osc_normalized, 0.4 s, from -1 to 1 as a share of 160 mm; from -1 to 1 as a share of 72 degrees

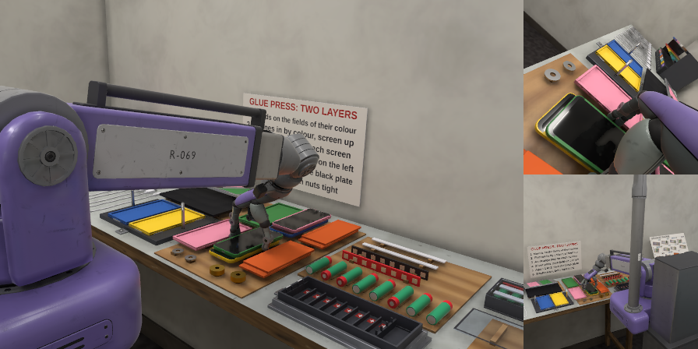R 566 143 832, 4 1 -100, 0 100 1, 76, tips 15 2 122, 24 92 122, 6 93 123, -9 32 78, -19 32 70. Base. Camera -128 -519 1237, 71 65 -27, 68 -73 2

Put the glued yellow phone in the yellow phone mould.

[-0.003, 0.001, -0.006, 0.000, 0.000, 0.000, -0.44, 0.001, 0.028, 0.000, 0.000, -0.033, 0.004, 0.000, -0.032, 0.000, 0.000, 0.000, 0.000, 0.000, 0.000, 0.000, 0.000, 0.000, 0.000]
